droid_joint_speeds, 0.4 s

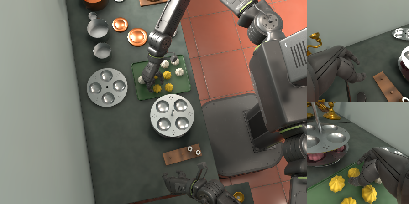R joints 93 66 -121 112 106 -21 7, 450 -175 39, -24 41 -88, 87 50 0, 26, tips 12 12 105, 12 66 106, 6 36 63, -8 34 55, -18 33 50. L joints 109 72 -122 129 57 -36 82, 469 187 131, 0 -47 -88, -100 0 0, 17, tips 13 -19 104, 13 -60 105, 5 -37 62, -9 -33 56, -18 -33 50. Torso joints 672. Base. Camera 553 270 1402, -5 -27 -96, -98 20 0

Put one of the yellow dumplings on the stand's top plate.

[-0.05, -0.01, 0.01, -0.02, 0.00, 0.02, -0.02, 0.69, 0.000, 0.003, 0.000, 0.000, -0.004, 0.000, 0.000, 0.000, 0.000, 0.000, 0.000, 0.000, 0.000, 0.000, 0.000, 0.00, 0.00, 0.00, 0.00, 0.00, 0.00, 0.00, 0.79, 0.000, 0.000, 0.000, 0.000, 0.000, 0.000, 0.000, 0.000, 0.000, 0.000, 0.000, 0.000, 0.000, 0.000, 0.000, 0.000, 0.000, 0.000, 0.000]
